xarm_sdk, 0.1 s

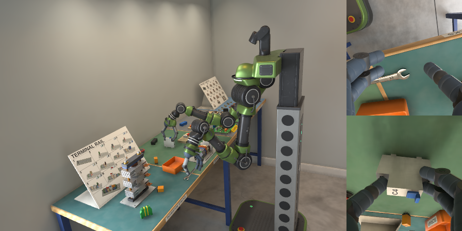R 658 142 64, -2 34 -94, -97 -25 -7, 42, tips 0 -30 146, 12 28 147, -12 29 147. L 287 502 83, 0 0 -100, 36 93 0, 53, tips 0 35 146, 12 -34 147, -12 -35 146. Base. Camera -290 1549 779, 51 -80 -31, -86 -51 -10
right.set_servo_cartesian([658.4, 142.5, 64.4, -175.8, 19.6, -74.3])
right.set_gripper_position(281)
right.move_thumb(0.0, -30.0, 145.7)
right.move_index(11.5, 28.5, 146.5)
right.move_middle(-11.5, 29.0, 146.5)
left.set_servo_cartesian([287.3, 501.6, 82.5, 179.8, 0.0, 158.9])
left.set_gripper_position(356)
left.move_thumb(0.0, 35.4, 145.7)
left.move_index(11.5, -34.5, 146.7)
left.move_middle(-11.5, -34.5, 146.4)
base.move(0.0, 0.0, 0.0)

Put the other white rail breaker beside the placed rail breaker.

right.set_servo_cartesian([660.6, 143.5, 64.0, -175.9, 19.6, -74.3])
right.set_gripper_position(207)
right.move_thumb(0.0, -19.7, 143.1)
right.move_index(11.5, 21.4, 145.0)
right.move_middle(-11.5, 22.0, 145.0)
left.set_servo_cartesian([287.5, 501.6, 82.3, 179.8, 0.0, 158.9])
left.set_gripper_position(354)
left.move_thumb(0.0, 35.5, 145.6)
left.move_index(11.5, -33.7, 146.6)
left.move_middle(-11.5, -34.2, 146.4)
base.move(0.0, 0.1, 0.0)
